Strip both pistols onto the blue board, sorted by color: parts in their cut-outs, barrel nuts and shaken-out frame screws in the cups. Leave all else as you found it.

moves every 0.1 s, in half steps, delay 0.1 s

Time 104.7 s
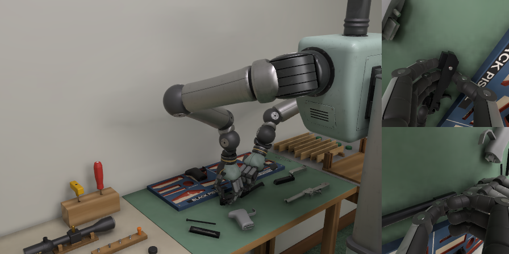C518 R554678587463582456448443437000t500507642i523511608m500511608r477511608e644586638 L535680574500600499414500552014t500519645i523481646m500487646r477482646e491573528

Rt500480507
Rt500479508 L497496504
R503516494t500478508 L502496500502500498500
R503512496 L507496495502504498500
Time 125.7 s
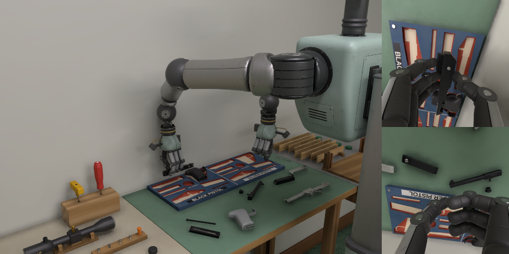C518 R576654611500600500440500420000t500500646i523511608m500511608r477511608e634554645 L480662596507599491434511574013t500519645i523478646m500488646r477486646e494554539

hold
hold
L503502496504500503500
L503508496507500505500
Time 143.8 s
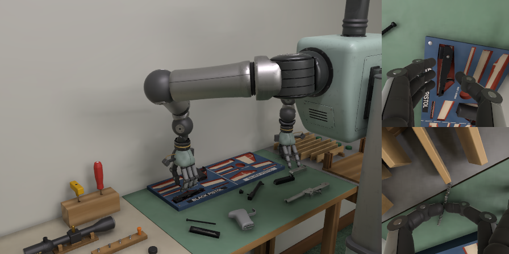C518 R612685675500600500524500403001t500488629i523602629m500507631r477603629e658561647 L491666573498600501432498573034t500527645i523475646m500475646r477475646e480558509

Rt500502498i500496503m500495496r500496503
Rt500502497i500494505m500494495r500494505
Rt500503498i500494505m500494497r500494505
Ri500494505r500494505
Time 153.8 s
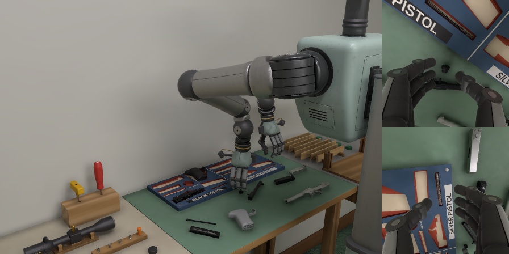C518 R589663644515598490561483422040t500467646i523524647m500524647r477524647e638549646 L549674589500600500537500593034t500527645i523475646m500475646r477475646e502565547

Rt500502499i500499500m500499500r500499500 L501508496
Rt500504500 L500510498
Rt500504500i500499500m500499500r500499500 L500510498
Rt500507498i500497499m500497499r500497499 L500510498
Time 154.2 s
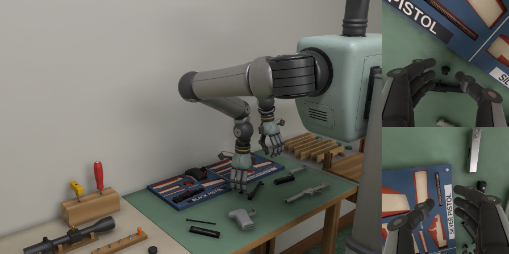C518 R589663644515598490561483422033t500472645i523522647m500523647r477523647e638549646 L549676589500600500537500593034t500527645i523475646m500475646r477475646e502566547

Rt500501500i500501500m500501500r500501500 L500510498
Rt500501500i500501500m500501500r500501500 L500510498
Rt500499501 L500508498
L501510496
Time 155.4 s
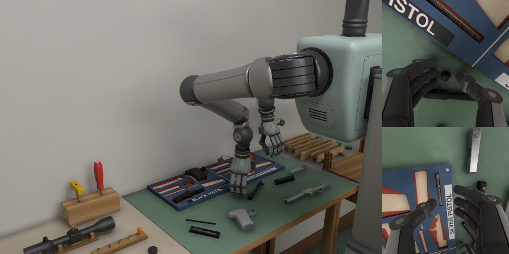C518 R589663644515598490561483422030t500475645i523522646m500523646r477523646e638549646 L549681589500600500537500593034t500526645i523475646m500475647r477475646e504569547

hold
Lm500501500
Lt500496500i500503500m500505499r500504500
Li500504500m500506499
Lt500496500m500505500r500504500
Lt500496500i500504500m500504500r500504500
Lt500496500i500504500m500504500r500504500
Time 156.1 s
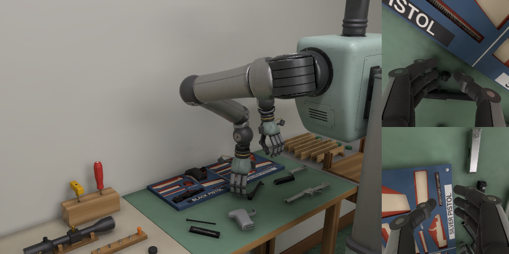C518 R589663644515598490561483422030t500475645i523522646m500523646r477523646e638549646 L549681589500600500537500593027t500524645i523477646m500479646r477478646e504569547

Lt500496500i500504500m500505500r500504500
Lt500496500i500504500m500504500r500504500
Lt500496500i500504500m500504500r500504500
Lt500496500i500504500m500505500r500504500
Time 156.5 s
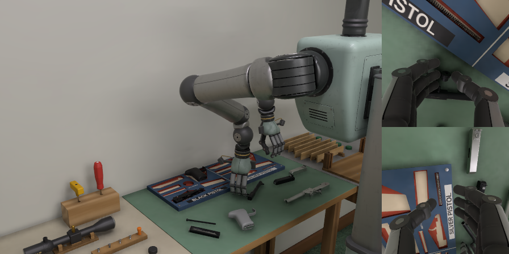C518 R589663644515598490561483422030t500475645i523522646m500523646r477523646e638549646 L549681589500600500537500593018t500519645i523482646m500484646r477482646e504569547

Lt500501500i500504500m500499500r500504500
Lt500501500i500504500m500499500r500499500
Li500504501r500499500
Li500504501
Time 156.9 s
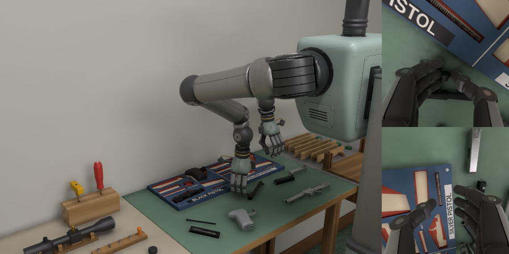C518 R589663644515598490561483422030t500475645i523522646m500523646r477523646e638549646 L549681589500600500537500593017t500519645i523487646m500484647r477485647e504569547

Li500504500
Li500506500
Li500506500
Lt500498500i500501500m500501500r500501500
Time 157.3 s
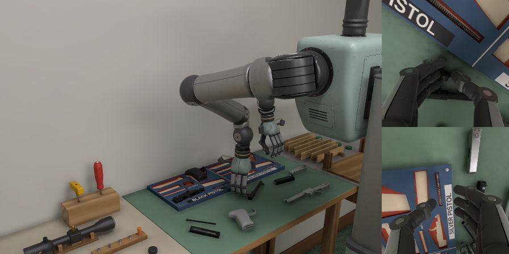C518 R589663644515598490561483422030t500475645i523522646m500523646r477523646e638549646 L549681589500600500537500593018t500519645i523491647m500484647r477484647e504569547

Lt500494498i500501499m500504499r500503499
Lt500490497i500503498m500506499r500506499
Lt500489496i500504498m500507498r500506498
R499498492502508500500 L500492498
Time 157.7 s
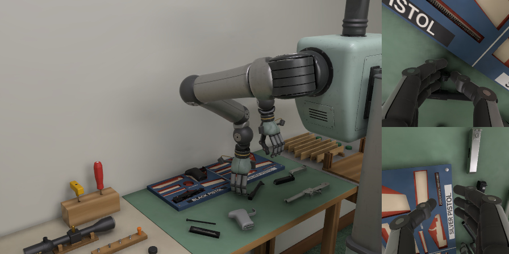C518 R589663644515598490561483422030t500475645i523522646m500523646r477523646e638549646 L549681589500600500537500593014t500516644i523494646m500484647r477486646e504569547

R496500485504520499500 L501482496i500503499m500509497
R488502470508542499500 L498462498t500493498r500502500
R480502455512566498500 L492442499t500494498m500511496
R479502445514580498500 L463434505500490500500
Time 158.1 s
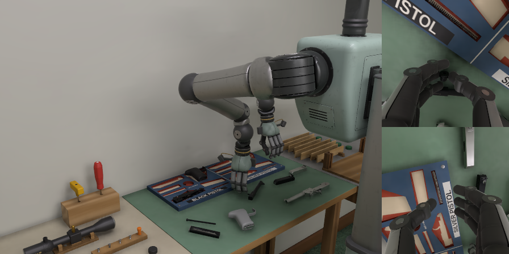C518 R587663641514599491547485413030t500475645i523522646m500523646r477523646e638551646 L549677589500600500537500593013t500514644i523498645m500483647r477490645e502567547

R476500440514588498500 L425438516500476500500
R474498440514592498500e485522494 L388454524500466500500
R471494442512590498500 L367474531500462500500
R471492442512590500500 L357494532500460500500
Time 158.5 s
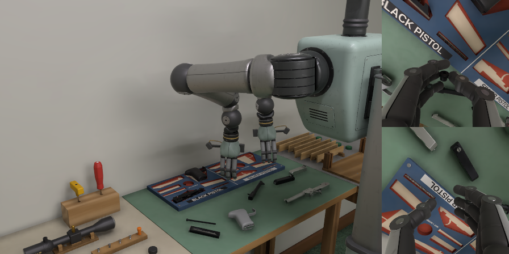C518 R583664631511599493493494400030t500475645i523522646m500523646r477523646e637556645 L538665592500600500526500597013t500514644i523498645m500483647r477491645e495558541

R474496440512592502500e475506493 L358512534502458500500
R476500440510594501500e467504490 L379532528502464500500
R476502440510594501500e467512488 L409546520502474500500
R476506440508592501500e464512485 L448544511502484502500
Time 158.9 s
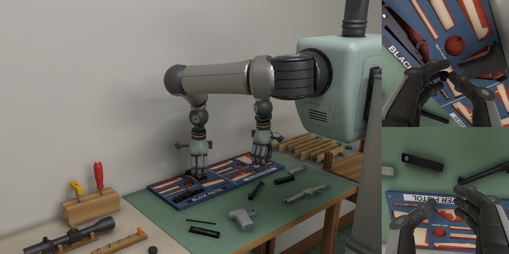C518 R576663619507600496432501427030t500475645i523522646m500523646r477523646e632558644 L507666600500600500496500600013t500514644i523498645m500483647r477491645e493559536

R476512440508590503500e464520483 L481532504
R475516442507592505500e466528481 L498516500m500512496r500501500
R477520443505592505500e460520479
R480526451503578504500e463522477
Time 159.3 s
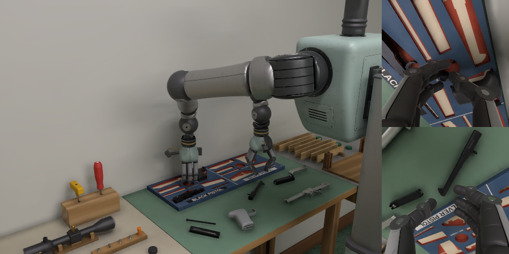C518 R570666604502600498400502497030t500475645i523522646m500523646r477523646e624563640 L497675602500600500486500599013t500514644i523498644m500483647r477491645e495564538

R485536462504560503500e475536478
R493536479502534502500e490532487 L502500498
R497526492
R502512500
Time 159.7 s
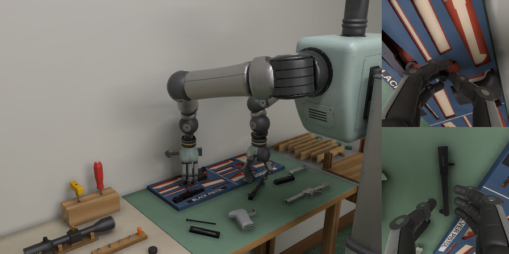C518 R566672596500600500408500539030t500475645i523523646m500523646r477523646e618569636 L497675602500600501486499599013t500514644i523498644m500483647r477492645e495564538

hold
hold
hold
hold
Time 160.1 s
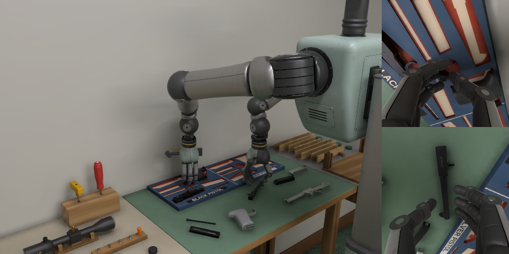C518 R566674596500600500409500541030t500475645i523523646m500523646r477523646e618570636 L498675602500600501486499599013t500514644i523498644m500483647r477492645e495564538

L502498500
L504500501
L504502501
L502504500
L502506498i500501500m500513496
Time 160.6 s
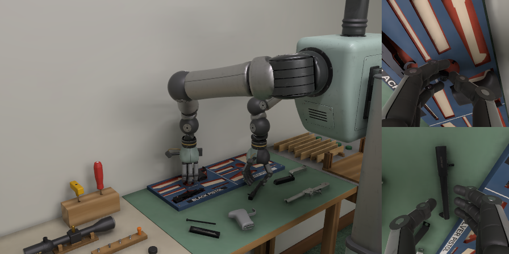C518 R566674596500600500409500541030t500475645i523522646m500523646r477523646e618570636 L498675602500600501486499599013t500514644i523498644m500483647r477492645e495564539

L502506498
L502506498
L502506498
L502504498
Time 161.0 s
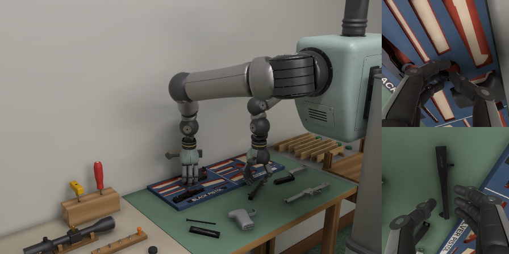C518 R566674596500600500409500541030t500475645i523522646m500523646r477523646e618570636 L498677602500600501486499599013t500514644i523499644m500484647r477492645e496565539

L502496498
hold
L502498498
hold
hold
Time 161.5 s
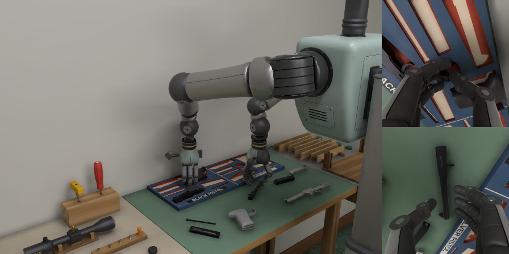C518 R566674596500600500409500541030t500475645i523522646m500523646r477523646e618570636 L498677602500600501486499599013t500515644i523499644m500484647r477492645e496565539

hold
L502496498t500495499m500509497
Lt500499500m500503499
L502494498t500501500m500499500
Li500499500r500499500
L502494498t500501499i500498500m500499500r500498500
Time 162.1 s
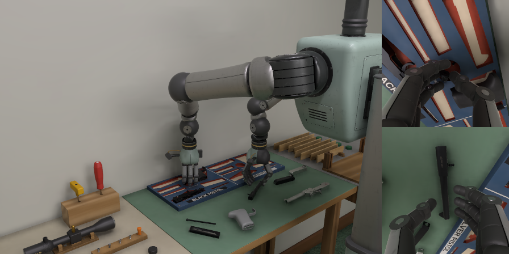C518 R566674596500600500409500541030t500475645i523523646m500523646r477523646e618570636 L498677602500600501486499599015t500516645i523499644m500483648r477492645e496565539

L502492498m500499500
L500484498t500503499i500496500m500497499r500496500
L502474498t500504500i500495500m500496499r500495500
L502462498i500493501m500498500r500494501
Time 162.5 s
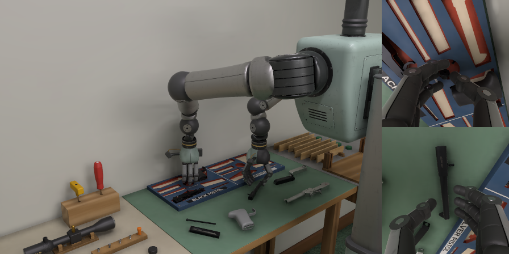C518 R566674596500600500409500541030t500475645i523523646m500523646r477523646e618570636 L498675602500600501486499599018t500517644i523497644m500481648r477490645e495564538

L502456498i500489502m500501500r500494501
L502464498t500501501i500489502
L502476498t500500501i500491501r500497501
Lr500498501
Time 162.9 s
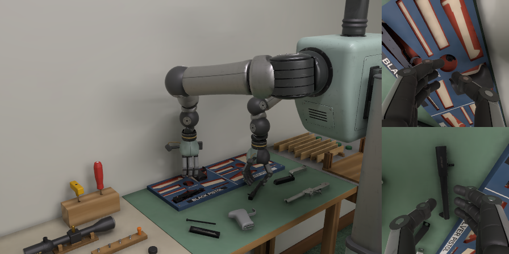C518 R566674596500600500409500541030t500475645i523523646m500523646r477523646e618570636 L498667602499600501486499599022t500520644i523487646m500480647r477484646e493560537

Li500497500
L502498498
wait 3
Lt500496500i500496500m500497499r500497499
hold
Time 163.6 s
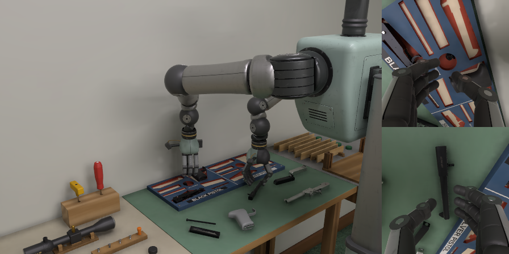C518 R566674596500600500409500541030t500475645i523522646m500523646r477523646e618570636 L498666602500600501486499599021t500520645i523482646m500481647r477482647e493559537

Lt500497500i500496500r500496500
Li500495500m500496500r500495500
Li500495500m500495500r500495500
Li500495500m500495500r500495500
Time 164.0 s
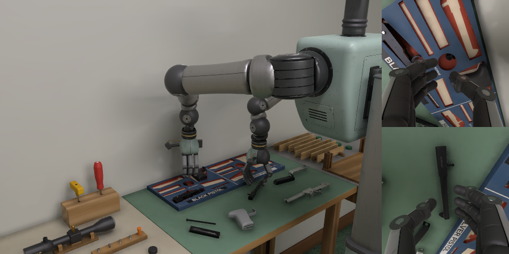C518 R566674596500600500409500541030t500475645i523522646m500523646r477523646e618570636 L498666602500600501486499599021t500517645i523478646m500478646r477479646e493559537

Li500495500m500495500r500495500
Li500495500m500495500r500494500
Li500496500m500495500
hold
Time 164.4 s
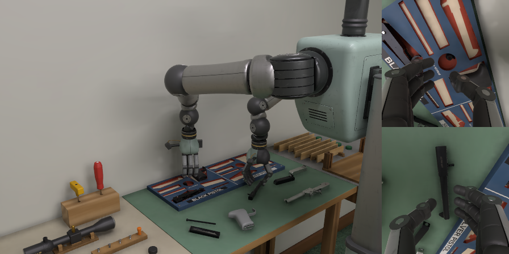C518 R566674596500600500409500541030t500475645i523522646m500523646r477523646e618570636 L498666602500600501486499599027t500517645i523472646m500472646r477473646e493559537

hold
hold
hold
R501502496
R501504496
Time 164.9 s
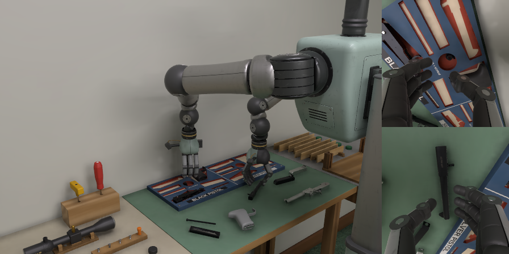C518 R566674596500600500409500541030t500475645i523523646m500523646r477523646e618570636 L498666602500600501486499599030t500517645i523469646m500469646r477470646e493559537

R501506494
R501506494
R501506496
R502508498
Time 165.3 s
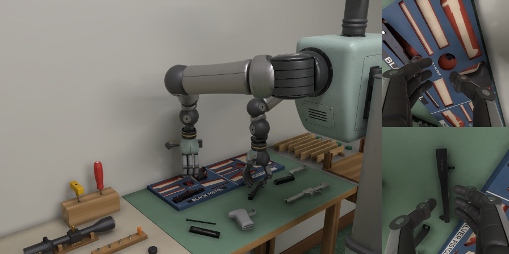C518 R566676595500600500409500541030t500475645i523522646m500523646r477523646e618571635 L498666602500600501486499599030t500517645i523469646m500469646r477470646e493559537

R502510498
R502508500
R502508500
R502508498
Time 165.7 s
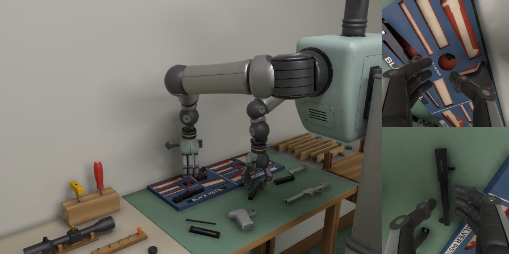C518 R566678595500600500409500541030t500475645i523523646m500523646r477523646e618572634 L498666602500600501486499599030t500517645i523469646m500469646r477470646e493559537

R502510498
R502510498
R502508498
R502508500
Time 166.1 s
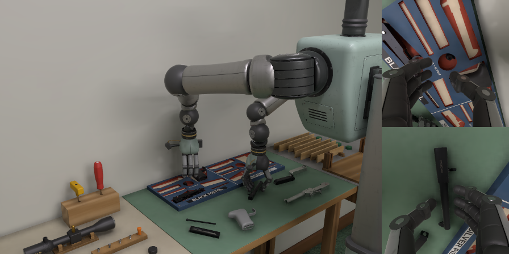C518 R566681595500600500409500541030t500475645i523522646m500523646r477523646e618574634 L498666602500600501486499599030t500517645i523469646m500469646r477470646e493559537

R502498498
hold
hold
hold
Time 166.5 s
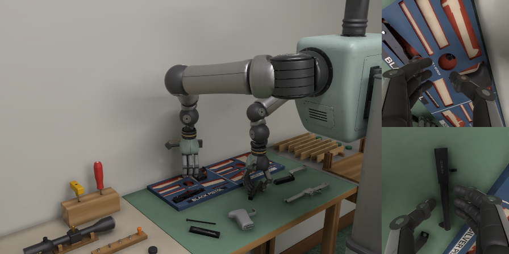C518 R566681595500600500409500541030t500475645i523523646m500523646r477523646e618574634 L498666602500600501486499599030t500517645i523469646m500469646r477470646e493559537

R502498500
hold
hold
R502500500
R502502500
R502502498
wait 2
Rt500502500i500499500m500499500r500499500
Rt500505500i500496500m500496500r500496500
